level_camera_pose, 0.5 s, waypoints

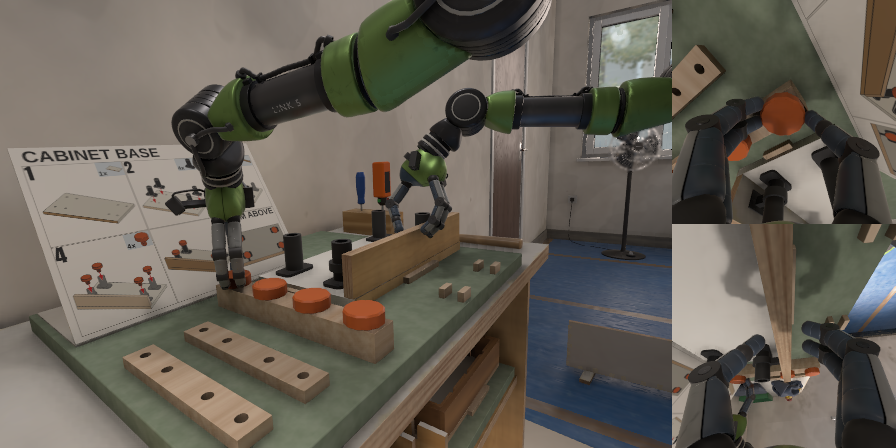R 136 141 679, -25 89 -39, 79 -5 -61, 40, tips 0 -30 145, 12 27 146, -12 28 146. L -172 174 568, 1 100 -3, -18 3 98, 44, tips 0 31 146, 12 -30 147, -12 -30 147. Base. Camera 1077, -1 18 98, 100 6 0
R534535420475589461579495439040t500500500i500500500m500500500 L457544392501600497482503598044t500500500i500500500m500500500 B500500500

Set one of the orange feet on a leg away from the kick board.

R545523436471594483565507424063t500489500i500512500m500513500 L457544392500600497482503598026t500483495i500513497m500513497
